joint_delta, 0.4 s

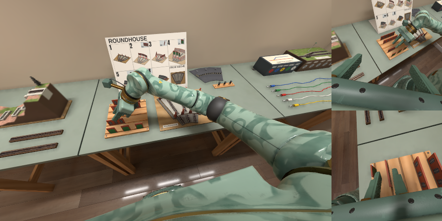R joints 64 9 -62 92 -136 83 -42, 467 121 85, 4 65 -76, 100 -6 0, 26. L joints 69 123 -44 132 -53 62 -54, 337 348 323, 54 -54 -64, -71 -70 -1, 110. Torso joints 327. Base. Camera 143 -18 476, 59 -16 -79, -25 -97 0

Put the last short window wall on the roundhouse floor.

R476485488468493464490500 B500500500
